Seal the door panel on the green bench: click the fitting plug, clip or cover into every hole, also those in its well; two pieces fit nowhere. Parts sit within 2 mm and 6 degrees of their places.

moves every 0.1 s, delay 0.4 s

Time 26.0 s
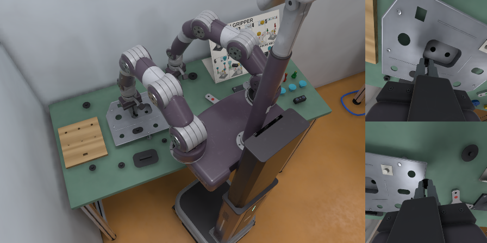C557 R493816509501600499573500568011e526699488 L442817469499600499584501554011e465698442

R498500499
hold
hold
hold
hold
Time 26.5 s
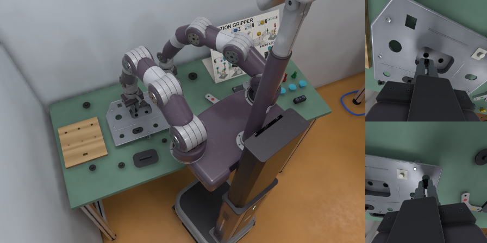C557 R484817507501600499574500568011e521705485 L443820474499600500584501555011e466703445

hold
R502499500
hold
R502499499
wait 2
R501504500 L501504500
R501509500 L501509500
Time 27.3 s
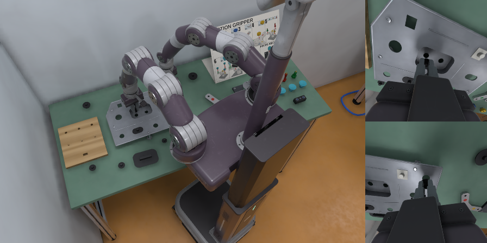C557 R484817507501600499574500568011e521705485 L443820474499600500584501555011e466703445

R501512499 L501512499
R501512499 L501512499
R501512499 L501512499
R501512500500502501500 L501512500
R501509500500511500500 L501512499
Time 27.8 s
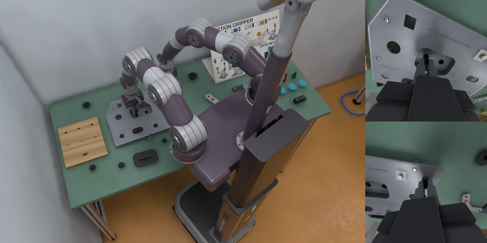C557 R484820506501600499574500568011e520707485 L443823474499600500584501555011e466705446

R501508500500521500500 L501512500500497500500
R501507499499527500500 L501509500500484499500
R501507499499526500500 L501506500500474499500
R501507499499511500500 L501506500
R502507499500496500500 L501506499500499500500
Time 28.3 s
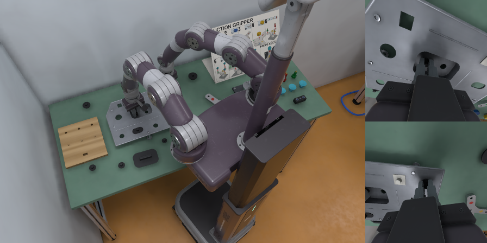C557 R484824506500600499580500560012e520710486 L443829474499600500584501555011e465711447

R502507499500493500500 L501508499
R501508499 L501509499
L501508499
hold
hold
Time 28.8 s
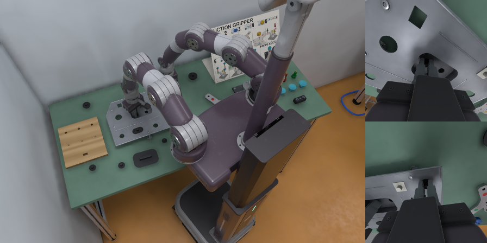C557 R484825506500600499591501541011e519712486 L443830474500600500570500571011e465712447

R502503499 L501503499
R502498499 L502498499
R502497499 L502497499
hold
hold
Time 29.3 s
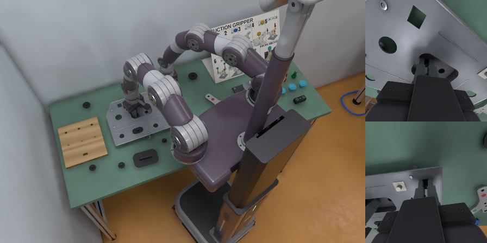C557 R484825506500600499590501544011e519712486 L443830474499600500571500570011e465713447

R502497499500500500512 L502497499500501500510
hold
L501497499500500500500
R501499499
R500495499 L500495500
